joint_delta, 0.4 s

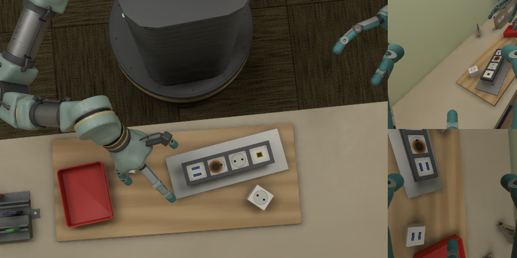R joints 63 41 -44 122 99 -109 134, 536 -143 194, 51 36 -78, 76 -61 22, 137, tips 0 -77 147, 66 39 147, -66 39 147. L joints 8 48 41 130 -103 85 -124, 411 330 323, 73 -67 -14, -67 -74 6, 137, tips 0 77 147, 66 -38 147, -66 -38 147. Torso joints 316. Base. Camera 556 -69 1354, -9 2 -100, 19 98 1

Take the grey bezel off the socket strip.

R419502586442533592207470t500513500i485491500m515491500 L587538307529415490712469t500487500i484509500m516510500 B500500500
